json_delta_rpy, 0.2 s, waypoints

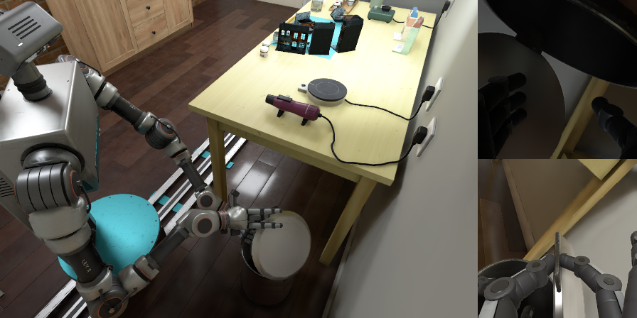R 609 -287 552, 96 4 -29, 22 -73 65, 0, tips 0 -9 143, 23 85 142, 0 7 146, -23 89 140. L 600 -276 414, 71 -63 -32, 50 77 -40, 74, tips 0 49 145, 23 -43 147, 0 -43 147, -23 -43 147. Base. Camera 361 -757 1388, 21 65 -73, 95 -31 0

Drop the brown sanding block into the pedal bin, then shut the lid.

{"right": {"position": {"x": -1.0, "y": 1.1, "z": 1.1}, "rotation": {"roll": -0.2, "pitch": -0.1, "yaw": 0.1}, "thumb": {"thumb_x": 0.0, "thumb_y": 24.0, "thumb_z": -14.6}, "index": {"index_x": 0.0, "index_y": -0.1, "index_z": 0.1}, "middle": {"middle_x": 0.0, "middle_y": -37.9, "middle_z": -26.8}, "ring": {"ring_x": 0.0, "ring_y": 0.2, "ring_z": 0.1}}, "left": {"position": {"x": -0.2, "y": 0.2, "z": 0.4}, "grip": 0.63, "thumb": {"thumb_x": 0.0, "thumb_y": 1.8, "thumb_z": -0.1}, "index": {"index_x": 0.0, "index_y": -4.2, "index_z": -0.2}, "middle": {"middle_x": 0.0, "middle_y": -4.5, "middle_z": -0.2}, "ring": {"ring_x": 0.0, "ring_y": -4.6, "ring_z": -0.2}}}
